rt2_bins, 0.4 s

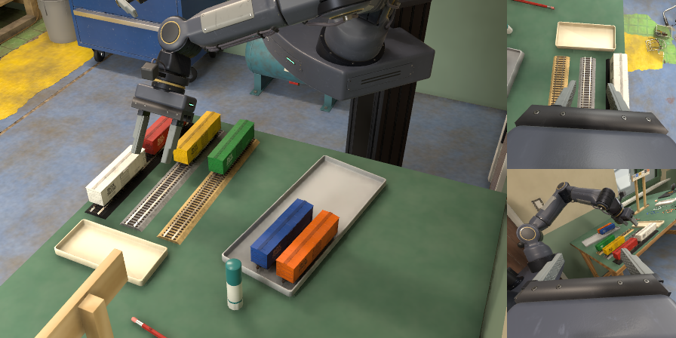R 468 -95 218, -18 98 -9, 95 15 -29, 110. L 616 335 99, 47 38 -80, 63 -78 0, 58. Camera 804 1246 767, -32 -72 -62, -91 41 -1

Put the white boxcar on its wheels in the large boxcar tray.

0 128 128 128 128 128 128 0 156 84 127 128 129 134 120
